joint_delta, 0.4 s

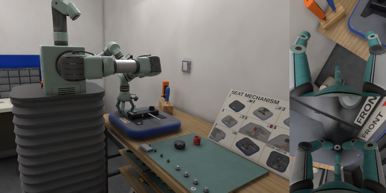R joints 91 -1 -108 102 -118 86 82, 381 81 59, 0 0 -100, -100 6 0, 26, tips 0 -22 133, 18 11 132, -18 10 132. L joints 63 61 -38 113 -133 103 -108, 536 306 266, 50 -31 -81, -51 -86 1, 142, tips 0 82 147, 71 -41 147, -71 -41 147. Torso joints 414. Base. Camera -96 -1061 479, 46 85 -24, 88 -47 3

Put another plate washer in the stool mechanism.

R578575559610482498534503t500499499i501501500m499501500 L500500500501499501501500 B500500500
